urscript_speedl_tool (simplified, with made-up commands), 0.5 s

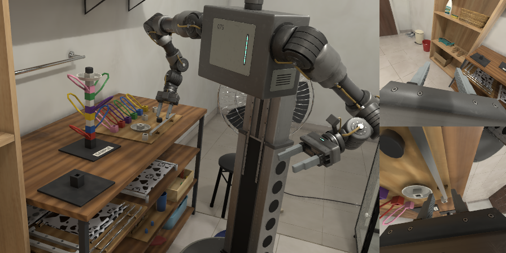R -89 623 1796, -19 80 -57, 95 0 -32, 40. L 299 419 907, -89 33 -32, -33 0 94, 60. Base. Camera 703, 3 35 94, 100 -8 0

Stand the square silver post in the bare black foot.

right: speedl(in_tool([0.006, -0.005, 0.058, -0.01, 0.00, -0.01]), a=5)
right: rq_move(162)
left: speedl(in_tool([0.000, 0.000, 0.000, 0.00, 0.00, 0.00]), a=5)
left: rq_move(116)
set_base([0.000, 0.000, 0.000])
